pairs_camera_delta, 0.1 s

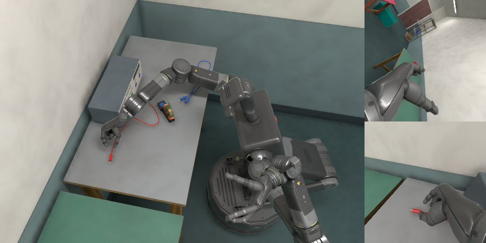R -321 104 1351, -7 94 33, -99 -11 10, 12, tips 15 27 124, 15 66 125, 7 43 74, -10 40 66, -21 39 60. L 138 215 866, -99 -8 -15, 1 -90 43, 96, tips 15 12 123, 21 -106 124, 4 -106 125, -13 -107 122, -28 -104 102. Base. Camera 2056, 1 -58 -82

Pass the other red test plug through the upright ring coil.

R: position x=-8 y=+20 z=+15 rotation rx=+0.0 ry=-4.0 rz=-3.3 grip=-1 thumb thumb_x=+0 thumb_y=+0 thumb_z=+0 index index_x=+0 index_y=+0 index_z=+0 middle middle_x=+0 middle_y=+0 middle_z=+1 ring ring_x=+0 ring_y=+0 ring_z=+0 little little_x=+1 little_y=+0 little_z=+0 | L: position x=-1 y=+0 z=+0 rotation rx=+0.1 ry=+0.0 rz=+0.0 | base forward=+0 left=+0 turn_left=+0.0
